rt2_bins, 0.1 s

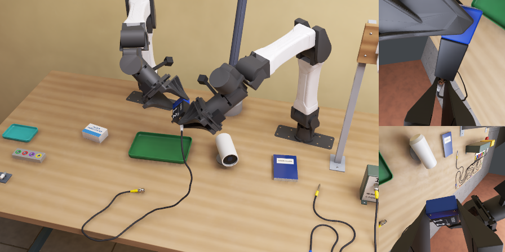R 333 -44 246, 9 75 -65, -21 66 73, 49. L 417 3 242, 52 -62 -59, -30 52 -80, 13. Camera 1317 432 1042, -71 -32 -63, -39 92 -3

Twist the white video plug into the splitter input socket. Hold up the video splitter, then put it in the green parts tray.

0 128 128 128 128 128 128 121 128 129 129 128 127 128 244
